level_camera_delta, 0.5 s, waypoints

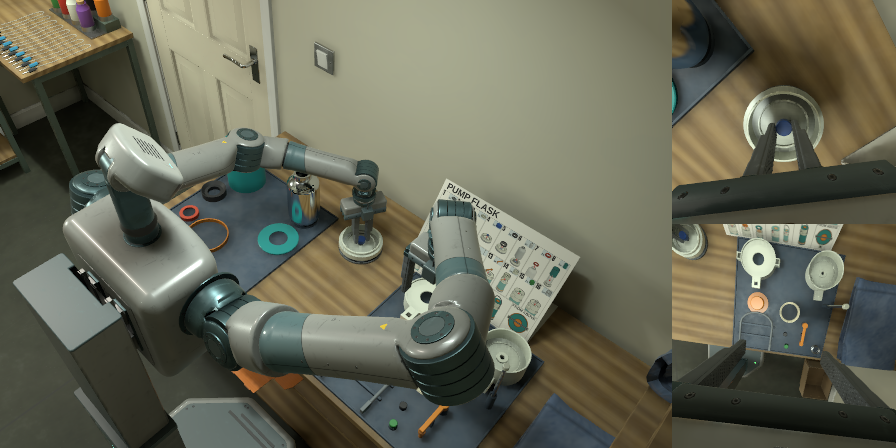R 216 1004 701, 0 100 0, 73 0 -69, 128. L 96 1344 1187, 0 100 0, 96 0 30, 26. Base. Camera 1393, 1 73 68, 100 -1 0

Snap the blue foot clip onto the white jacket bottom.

R500500500 L500517499500500500474 B500500500
